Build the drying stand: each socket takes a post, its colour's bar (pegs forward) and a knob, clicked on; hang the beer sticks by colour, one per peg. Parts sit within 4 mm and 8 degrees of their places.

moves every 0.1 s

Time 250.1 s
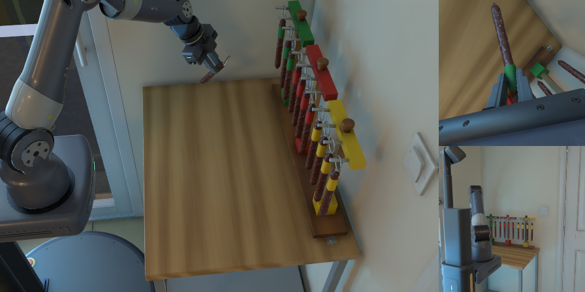C548 R501724526548588508540470587017e428622469

R526481508491490488500
R526482508491490488500
R526482508491489488500
R526481507491489488500
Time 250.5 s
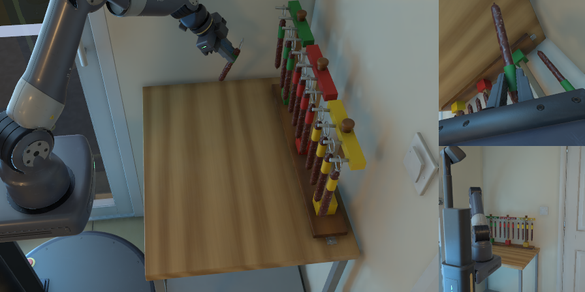C548 R513716530561579505520478595017e430625471

R527481507491489488500
R527482508492490488500
R527482508492490487500
R527483508491489487500
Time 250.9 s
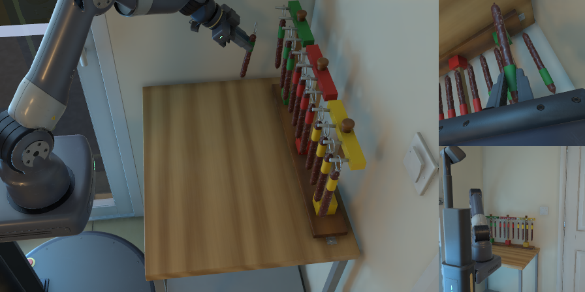C548 R525708533574567506501490599017e433628473

R527485507491489488500
R526489505493492491500
R523493503495494493500
R513497501
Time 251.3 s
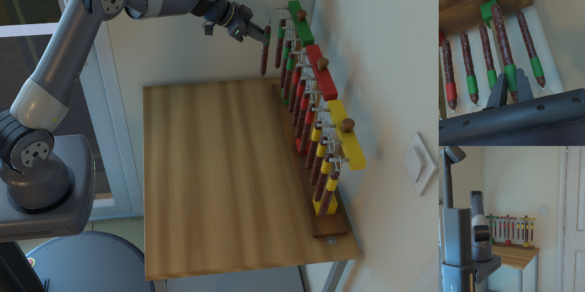C548 R536705536581559509489500599017e437632475

hold
hold
hold
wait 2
R510499500
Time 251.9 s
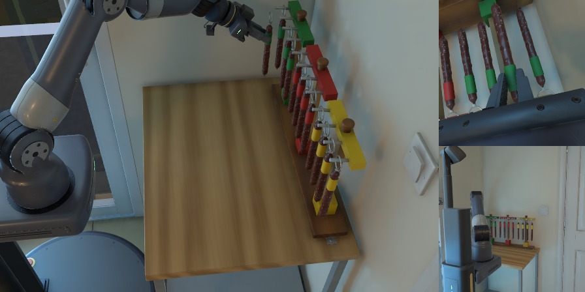C548 R537705536581558509489500599017e437632475

R520500500500500499500
R524503500
R521505502
R514506501
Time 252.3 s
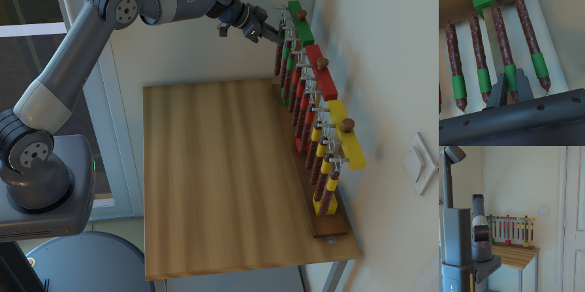C548 R546707537581558509489500599017e443638477

R507507499500500500512
hold
R499500499
hold
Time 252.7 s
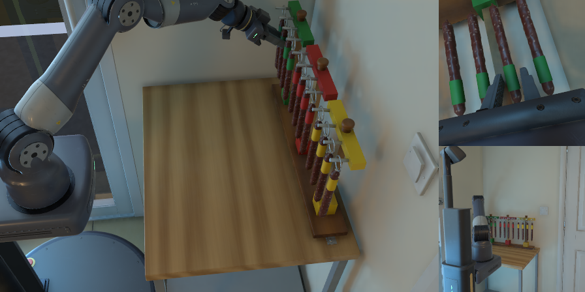C548 R548709537581558509489500599029e445641477

hold
hold
R499499499
R497497499
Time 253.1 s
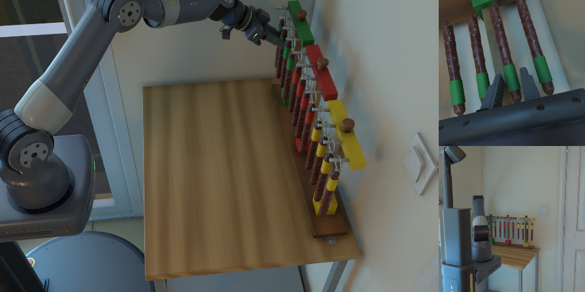C548 R548709537581558509489500599029e445641477

R484488498500498501500
R471477496500496502511
R468465494499494503500
R474457494499492504500
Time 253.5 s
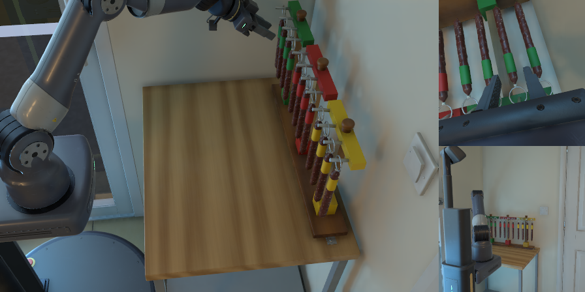C548 R537697536578561514482501598040e438630473

R492452495499490505500
R512451496498490505500
R527454496498490505500
R533461495499490505500
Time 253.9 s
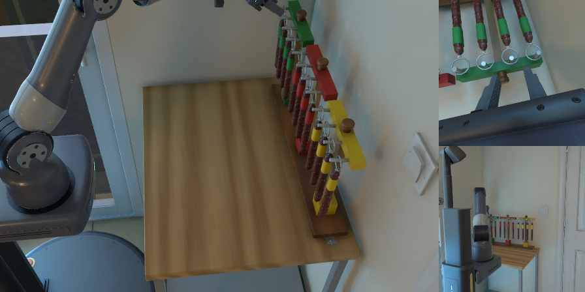C548 R543678534570567524468501595040e437625466

R539472494499491504500
R541484495499491504500
R530502496499493503500
R515513497500496501500
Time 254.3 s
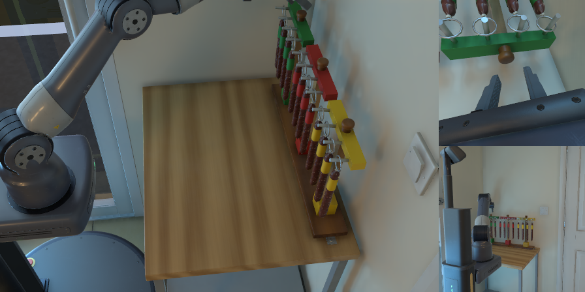C548 R558674533563571530457500590040e450637466

R504510499
hold
hold
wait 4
R498498498
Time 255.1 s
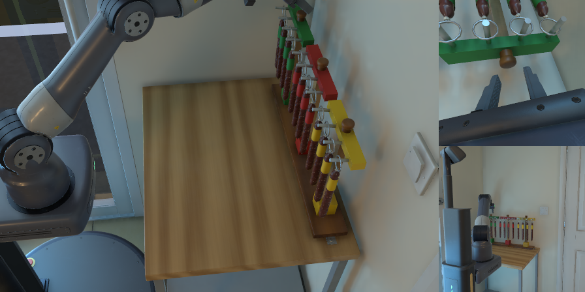C548 R558676533563571531456500590040e451638466

hold
hold
hold
R499507498500499500500
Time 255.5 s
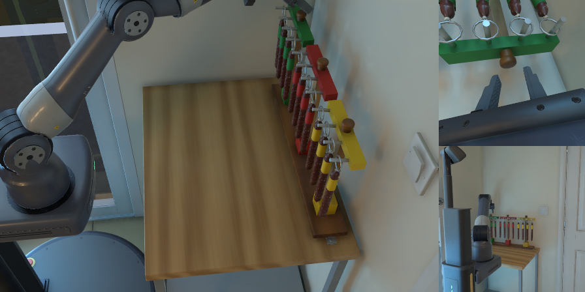C548 R558676533563571531456500590040e451638466

R499514498
R500514499
R499510499
R498508498
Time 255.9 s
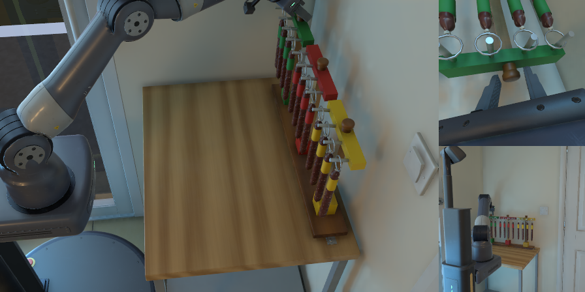C548 R558683533563571531456500590040e451638466

R499504498
hold
hold
hold
R498499499499500500460
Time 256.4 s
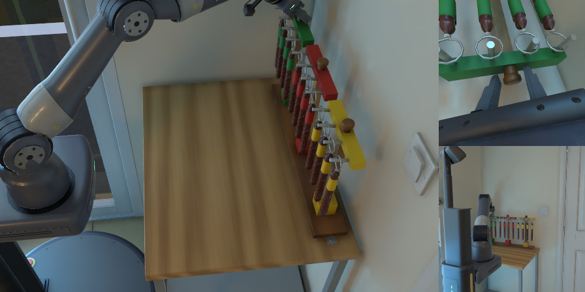C548 R558684533563571531456500590040e451638466

hold
R499499499500500500500
hold
hold
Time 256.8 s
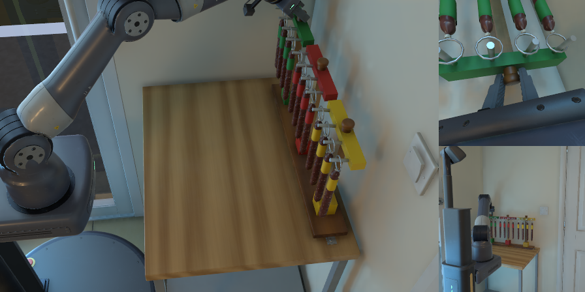C548 R558684533563571531456500590025e451638466

hold
hold
hold
R503499499500500501500
R507500500500500503500
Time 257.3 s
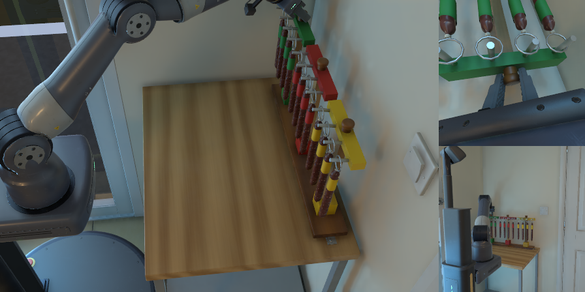C548 R559684533562573531456500590025e452640467

R508500500500500504500
R506500499500500503500
R504500499
hold
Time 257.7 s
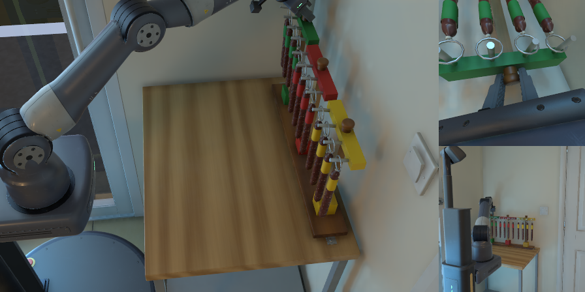C548 R562684533559575531456498590025e457647468

R499500499
R497500499500500499500
R495500499500500498500
R494500498501500498500
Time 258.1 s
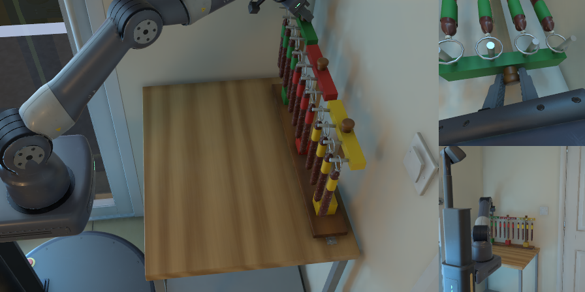C548 R561684533560574531456499590025e455644468

R495500498
R496500498500500499500
R497500499500500499500
R498500499500500499515
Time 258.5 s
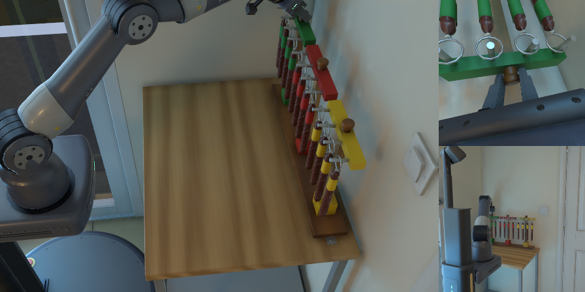C548 R559684533562573531456500590025e453641467

hold
hold
R499498498
hold
hold
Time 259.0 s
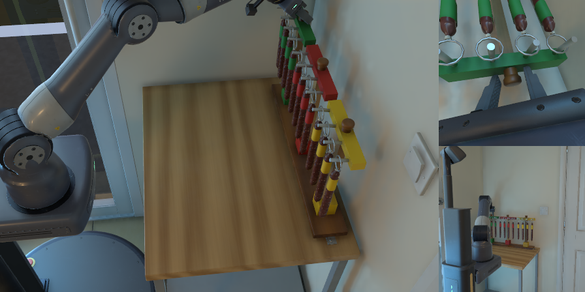C548 R559684533562572531456500590040e453641467

hold
R486488494501502499500
R472479490501504498489
R459481491501506497500
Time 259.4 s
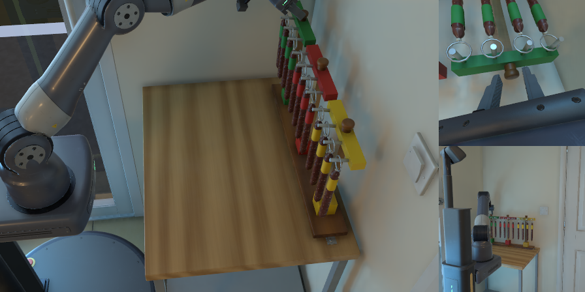C548 R552679530565571529460500591031e447633465

R454494497501508496500
R457508507501509495500
R465521515501510495500
R480531523501510495500
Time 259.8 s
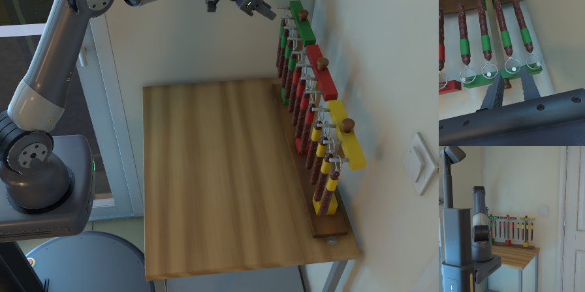C548 R535684535573565520473501596029e434623465

R495536528502510495500
R506537529502510495500
R510534526501509495500
R512526517501506496500
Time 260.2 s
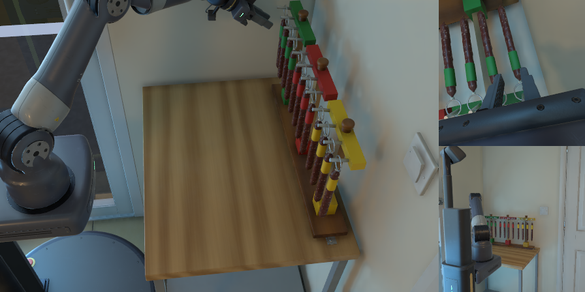C548 R538700547580559510486501599029e438636479

R513517508501504498500
R508507502501502499500
hold
R499498499
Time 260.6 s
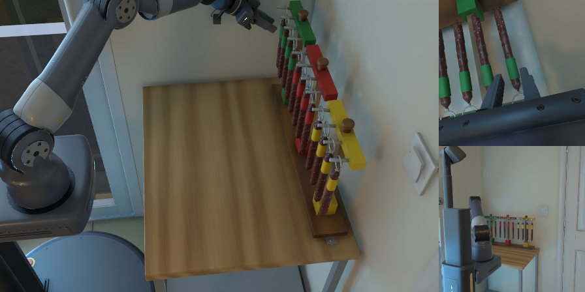C548 R541704549581558509489501599029e441642483

hold
R501500499
R507504500
R512508501
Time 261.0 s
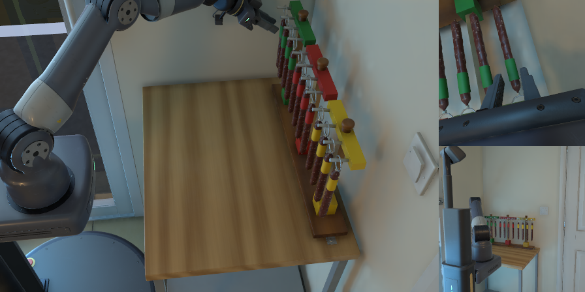C548 R543705549581558509489501599029e442644483

R514509500
R512507500
R508505500
R504503500
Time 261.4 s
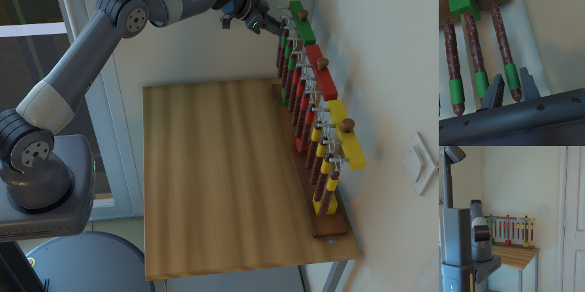C548 R548708550581558509489501599029e445650484

hold
hold
R499499499501500499485
hold
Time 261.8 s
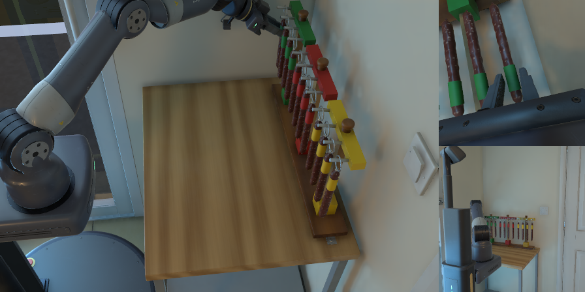C548 R548709550581557509489500599022e446650484

R499499499500500500500
hold
R499498498
R499497498
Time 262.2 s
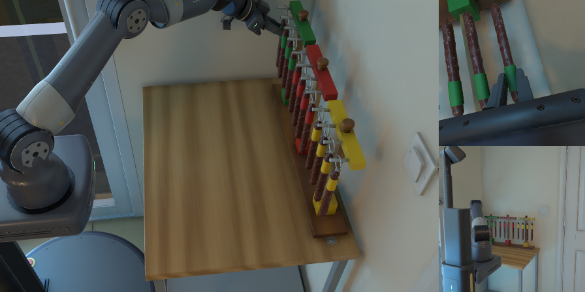C548 R548709549581558509489500599017e446650484

R499495499
R497495499
R495497499
R495499499
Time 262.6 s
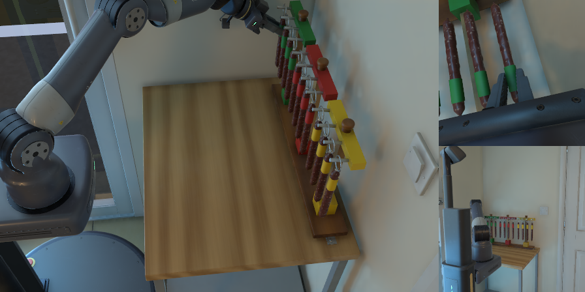C548 R547708549581558509489500599017e445649484

R497501499500500500512
R499501498
hold
hold
